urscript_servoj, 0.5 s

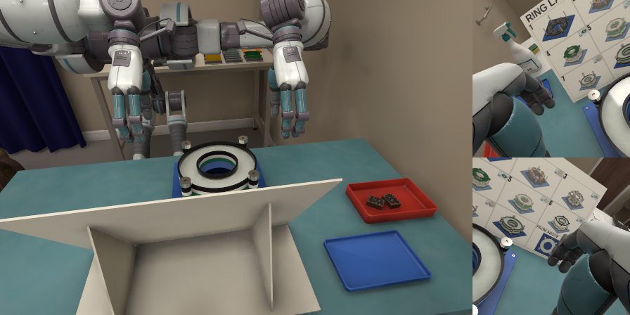R joints 145 16 -92 113 -107 93 -80, 638 144 183, 0 0 -100, 100 -7 0, 86, tips 21 5 153, 34 111 154, 9 111 154. L joints 124 87 -70 119 75 -78 40, 646 477 180, 1 -1 -100, -99 -14 -1, 86, tips 21 -5 153, 33 -112 155, 9 -111 154. Torso joints 309. Base. Camera 1206 333 482, -81 5 -59, 7 100 -2
servoj([2.5393, 0.2836, -1.5980, 1.9742, -1.8591, 1.6232, -1.3918]) # right
rq_move(71) # right
set_thumb([0.021, 0.005, 0.153]) # right
set_index([0.034, 0.111, 0.154]) # right
set_middle([0.009, 0.111, 0.154]) # right
servoj([2.1652, 1.5120, -1.2234, 2.0727, 1.3174, -1.3559, 0.7066]) # left
rq_move(70) # left
set_thumb([0.021, -0.005, 0.153]) # left
set_index([0.033, -0.112, 0.155]) # left
set_middle([0.009, -0.111, 0.154]) # left
set_torso([0.309])
set_base([0.000, 0.000, 0.0000])

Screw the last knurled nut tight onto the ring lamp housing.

servoj([2.5428, 0.3391, -1.5849, 1.9805, -1.8572, 1.5935, -1.4810]) # right
rq_move(70) # right
set_thumb([0.021, 0.004, 0.153]) # right
set_index([0.033, 0.111, 0.154]) # right
servoj([2.1789, 1.5441, -1.1927, 2.1064, 1.2726, -1.4787, 0.8632]) # left
rq_move(69) # left
set_index([0.033, -0.112, 0.154]) # left
set_base([0.000, 0.000, -0.0001])
